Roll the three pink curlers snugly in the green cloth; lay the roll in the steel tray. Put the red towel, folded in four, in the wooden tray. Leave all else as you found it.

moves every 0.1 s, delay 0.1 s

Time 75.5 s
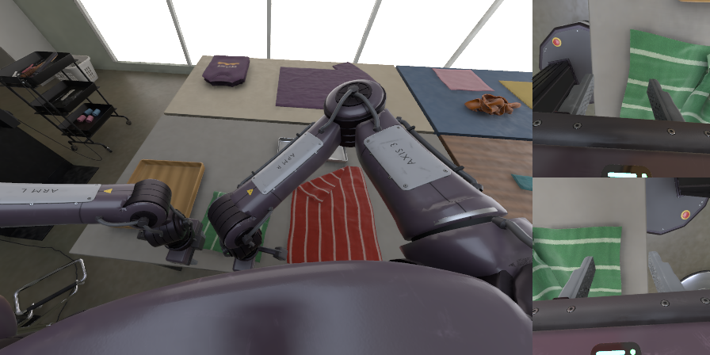C556 R487650275500600500485500401066e539552316 L445650281500600500515500599066e381547271 E492556

hold
hold
R498516504500501500468 L499515508500502500468
R495530509501503501500 L498529517500503500500e502523503
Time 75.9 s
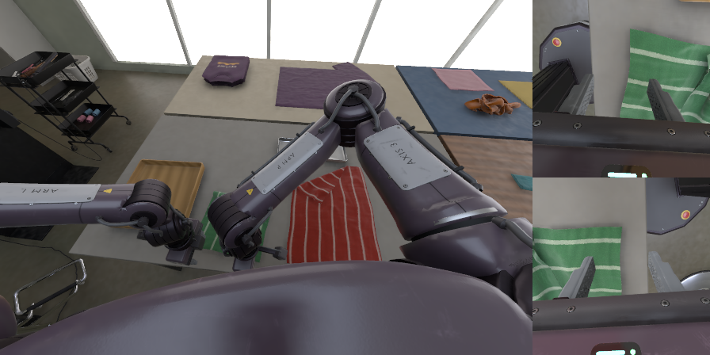C556 R487651275500600500485500401066e539553316 L445651282500600500515500599066e381549272 E492556

R495530509 L497530517
R496523507e497511498 L498522512500501500500
R499516503500501500500 L499515506
R501512499 L501511500
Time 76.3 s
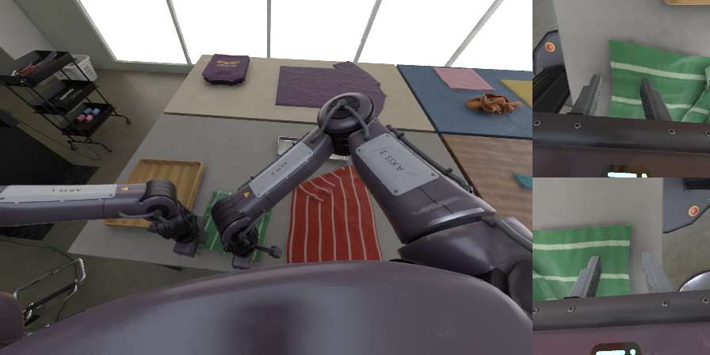C556 R485663278500600500482500402036e538559315 L444663288500600500518500598034e383555273 E492556

R501507498 L501506498
R501502500500500501466 L501502500500500500466
R502501502 L501502502
R502501503 L501502503
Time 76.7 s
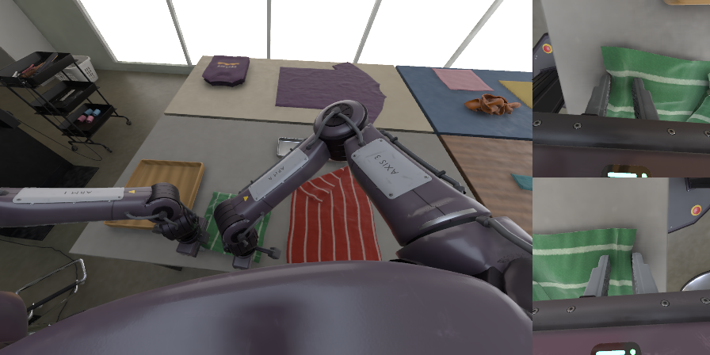C556 R484665279500600500481500402012e538560315 L444665289500600500518500598012e383556274 E492556

R502501504 L501502503
R502501505 L501502504
R502501506 L501502505
R502501506 L501502505
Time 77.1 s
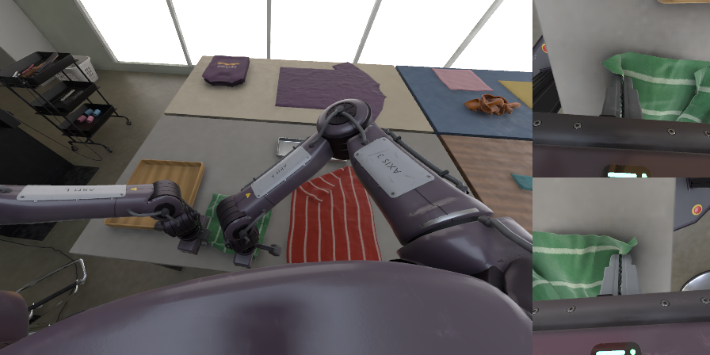C556 R485665281500600500481500402002e539560316 L444665291500600500518500598002e384556275 E492556

L501502503
L501502501
hold
hold
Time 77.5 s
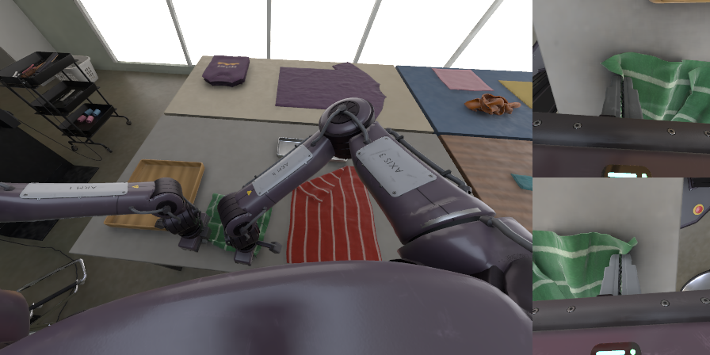C556 R485665282500600500481500402002e540560316 L444665292500600500518500598002e384556276 E492556

R502498501 L501499500
R502493503 L501494502
R502484508 L503484505
R503477513 L504474508
R504471520e513476503 L505469516
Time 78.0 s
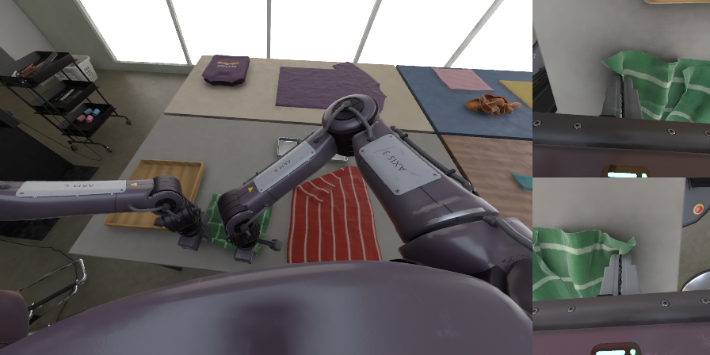C556 R486661285500600500481500402002e543555316 L445661293500600500518500598002e384553275 E492556

R505469525 L506469524
R506472531 L507473531
R507478535 L507478534
R507485539 L508486538
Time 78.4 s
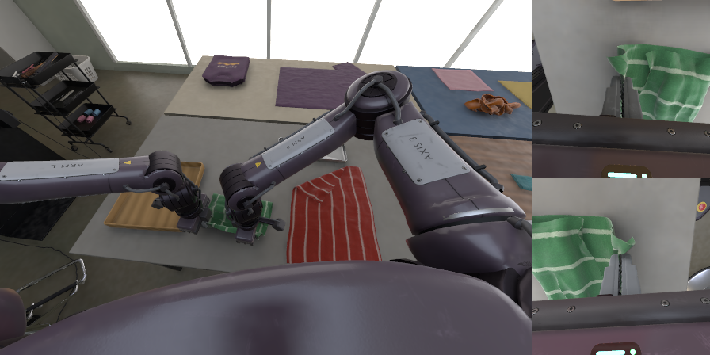C556 R488649297500600500481500402002e552546317 L447649305500600500518500598002e388547279 E492556

R508492540 L508492540
R508497541e510493499 L508497540e521497520
R508500542 L508500541e523497520
R508504541501500500500 L508504540
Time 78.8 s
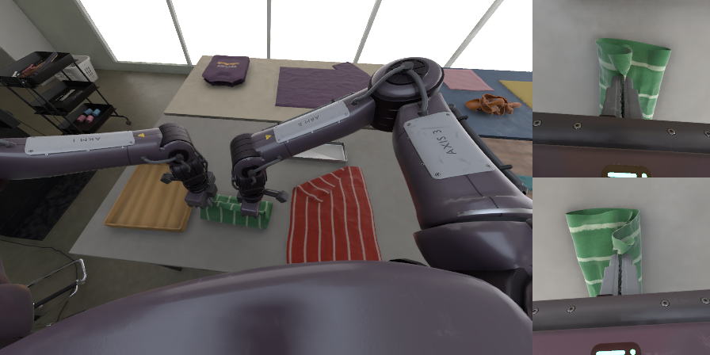C556 R491646315500600500481499402002e557542317 L451646323500600499518501598002e396546287 E492556

R508508540 L508509539
R508515538 L508515537
R507521534 L506520534
R506525529 L505524528
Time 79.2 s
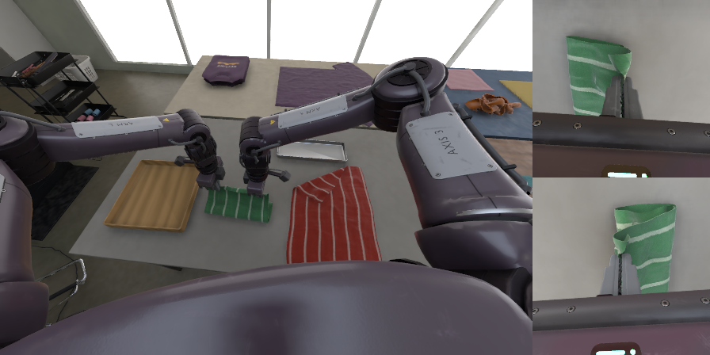C556 R494651332500600500481500402002e557546317 L454651340500600499518501598002e408550294 E492556

R504526523 L505526523
R503522515e489513501 L503522515
R502516509501500500522e490509500 L502516508501500500522
R502508506 L501508506
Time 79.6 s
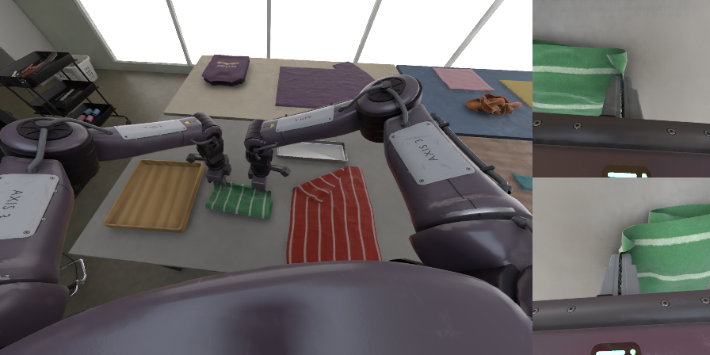C556 R496661341500600500482500402002e553551316 L456661349500600499518501598002e416556297 E492556

R502502505 L501502505
R501499503 L502499503
hold
hold
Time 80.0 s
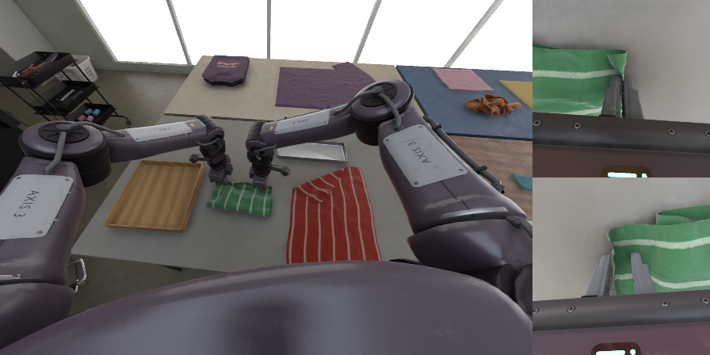C556 R496663344500600500482500402024e553552317 L456663351500600500518500598016e418558298 E492556

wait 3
R501500499 L500499499
hold
R502500499
hold
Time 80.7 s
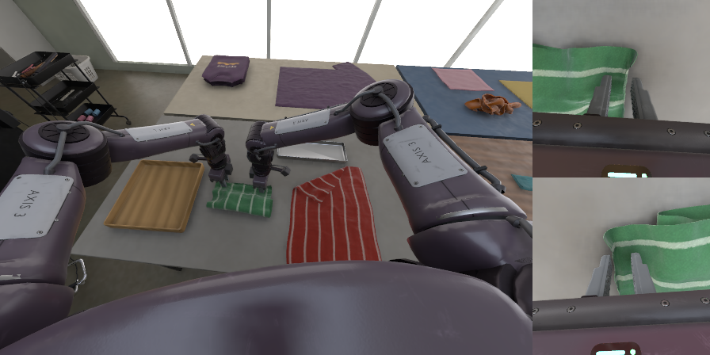C556 R496663344500600500481500402024e553552317 L456663351500600500518500598024e418557298 E492556

hold
hold
R501493502 L500494501
R501487504 L500487503
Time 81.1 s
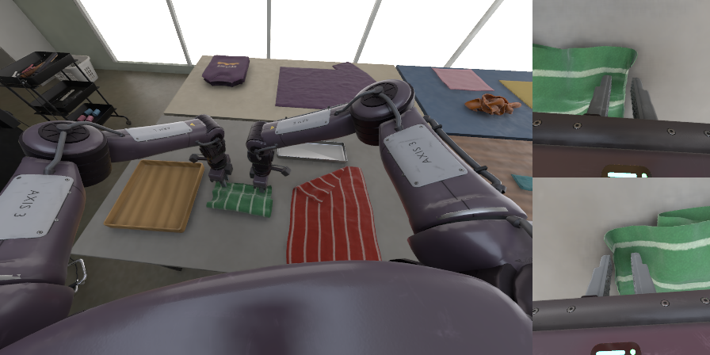C556 R497663344500600500481500402024e553552317 L456662352500600500518500598024e418557298 E492556

R500480502 L499478500
R498476497500500500540 L495472493
R489472490500500500540 L486468483501497501500
R480471483500500500540 L477469472500495501540e466480484
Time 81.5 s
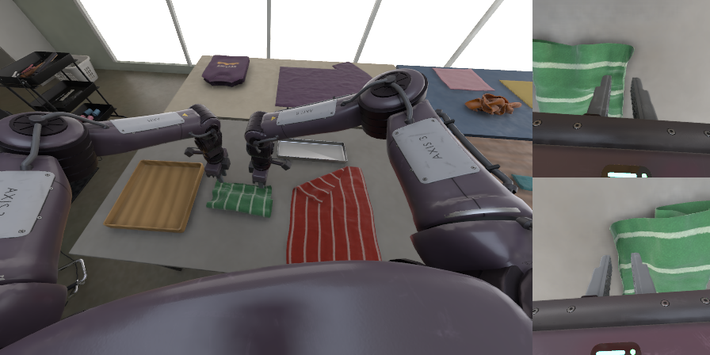C556 R494653343500600500481500402024e554546316 L453651349500600501516500599024e411551295 E492556

R472476478500500500540e482489498 L471473465500493500500e461482478
R469484475500500500540e476493498 L469478463500492499500e460487472
R467491473500500499540 L468483462499493500500
R468495474500500500540 L467487461499493500500
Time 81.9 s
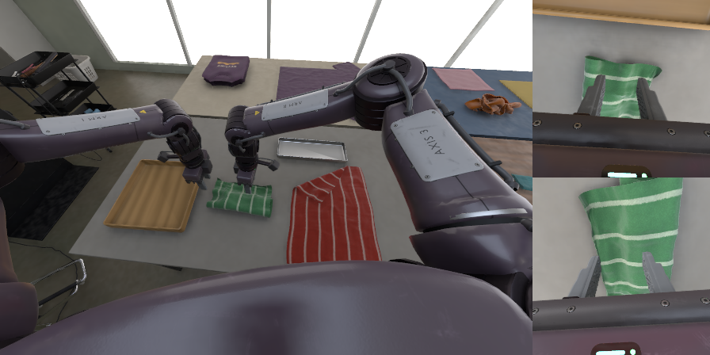C556 R481645334500600500481500402064e546542316 L440641334500600501506499600052e393543284 E492556

R475498479500500500540 L468490461499492500500
R483499485 L468493461499492500500
R491499491 L468496460500493500500
L469498461500493501500
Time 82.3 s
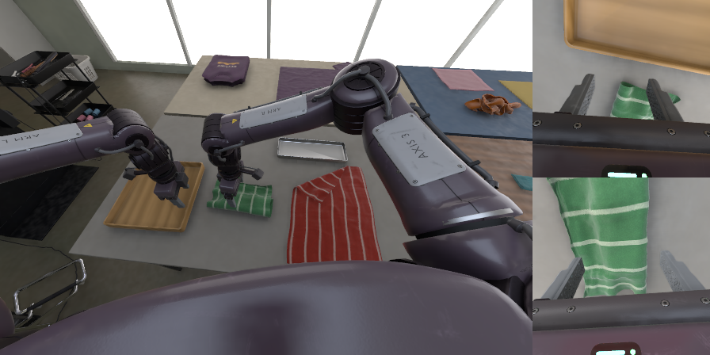C556 R473644327500600500481500402104e539544315 L425638317500600501494499600064e378544266 E492556

L475499468499494501500
L483499477499496500500
L492499488
hold
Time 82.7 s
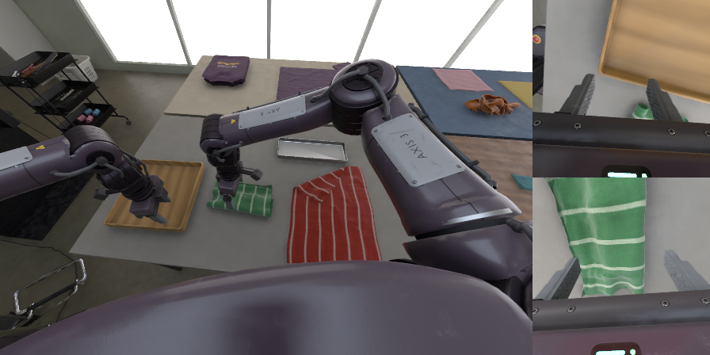C556 R473644327500600500481500402104e539544316 L417638308500600500488500599064e373545254 E492556

hold
hold
hold
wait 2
R501498499
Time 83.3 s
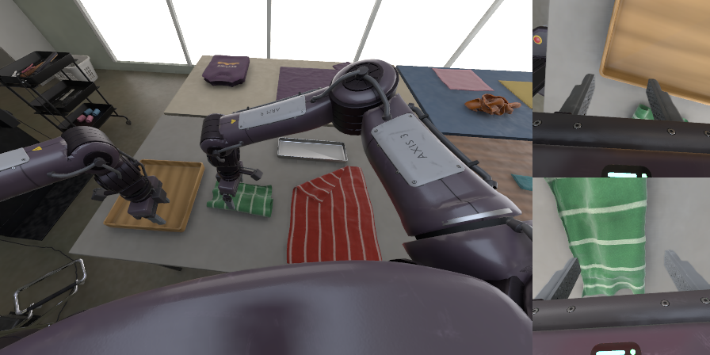C556 R473644327500600500481500402104e539544315 L416638307500600500488500599064e373545254 E492556

hold
hold
hold
R501509496
R501520494
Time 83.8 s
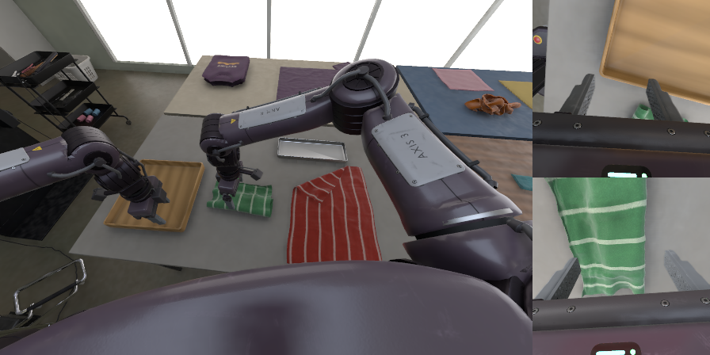C556 R473644327500600500481500402104e539545315 L416638308500600500488500599064e373545254 E492556

R500525493
R500524495
R500521496
R501516498e493509499
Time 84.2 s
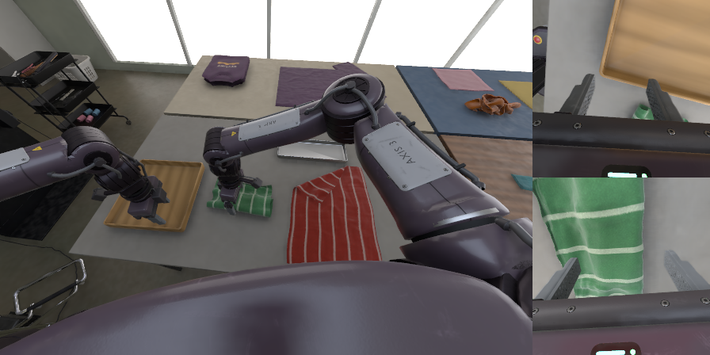C556 R473655325501600500481500402104e537551315 L417638307500600500488500599064e373545254 E492556

R501513499e495507498
R501513499e496508498
R501513499e497509498
R501511499e496508499 Le500498502
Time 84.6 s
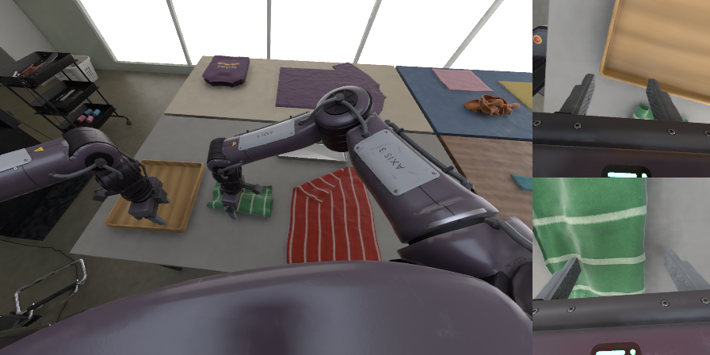C556 R472662325500600500481500402104e535555315 L417638308500600500488500599064e373545254 E492556

R501507499
hold
hold
R501498500500500501460
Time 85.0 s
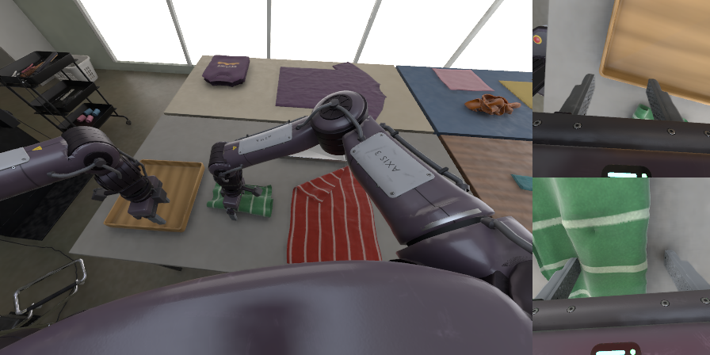C556 R472664325500600500481500402104e535556314 L417638308500600500488500599064e373544254 E492556

R501499500500500501460
R501499499500500500460
hold
R501499499
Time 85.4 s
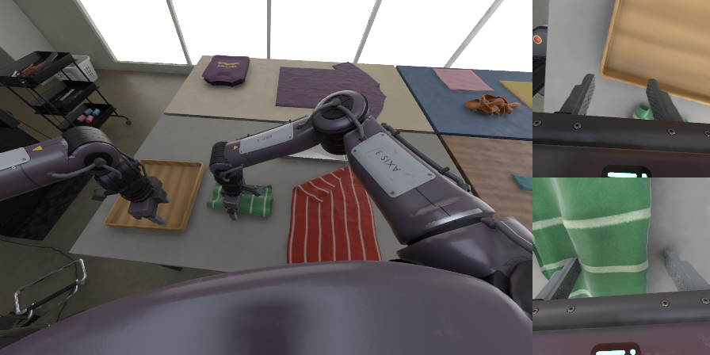C556 R472664325500600500482500402103e535556314 L416638308500600500488500599064e373544254 E492556

R502499500500500500460
R502499499500500500460
hold
hold
